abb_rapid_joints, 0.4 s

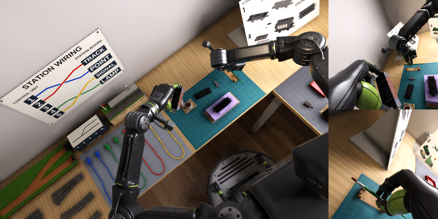R joints 79 20 -97 74 -117 104 -38, 533 -174 819, -3 6 -100, 6 -100 -6, 2, tips 15 38 125, 24 56 125, 6 55 126, -10 43 56, -22 42 51. L joints 61 58 -54 108 101 -49 -11, 483 136 1002, 2 -41 -91, -60 72 -34, 58, tips 17 4 124, 15 -93 127, 7 -45 63, -10 -43 56, -22 -42 51. Torso joints 397. Base. Camera 151 237 1825, 36 -4 -93, -51 -84 -16
T_ROB_R: MoveAbsJ [78.8,19.9,-97.3,74.3,-116.8,103.7,-38.1], vmax, fine, tool0;
T_ROB_R: g_MoveTo 1.9;
T_ROB_R: Set_thumb [15.4,38.4,124.5];
T_ROB_R: Set_index [24.5,55.9,125.2];
T_ROB_R: Set_middle [6.1,54.8,125.6];
T_ROB_R: Set_ring [-10.1,43.1,55.6];
T_ROB_R: Set_little [-21.9,41.9,51.1];
T_ROB_L: MoveAbsJ [60.6,58.1,-54.2,107.7,101.0,-49.5,-10.7], vmax, fine, tool0;
T_ROB_L: g_MoveTo 57.6;
T_ROB_L: Set_thumb [16.7,3.7,124.4];
T_ROB_L: Set_index [15.1,-93.1,126.5];
T_ROB_L: Set_middle [6.6,-44.7,62.8];
T_ROB_L: Set_ring [-10.2,-42.6,55.9];
T_ROB_L: Set_little [-22.1,-41.7,50.6];
Set_torso [396.8];
Set_base [0.0,0.0,0.0];

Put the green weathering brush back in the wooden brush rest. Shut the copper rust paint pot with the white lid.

T_ROB_R: MoveAbsJ [78.8,18.0,-99.1,72.4,-118.6,104.5,-37.9], vmax, fine, tool0;
T_ROB_R: g_MoveTo 0.0;
T_ROB_R: Set_thumb [16.2,48.9,121.4];
T_ROB_R: Set_index [23.2,51.7,123.6];
T_ROB_R: Set_middle [5.7,48.7,122.9];
T_ROB_R: Set_ring [-10.2,43.4,55.4];
T_ROB_R: Set_little [-21.5,41.9,51.1];
T_ROB_L: g_MoveTo 42.9;
T_ROB_L: Set_thumb [16.4,-6.3,125.8];
T_ROB_L: Set_index [15.5,-83.9,128.1];
T_ROB_L: Set_ring [-10.6,-42.1,56.4];
T_ROB_L: Set_little [-21.6,-41.7,50.9];
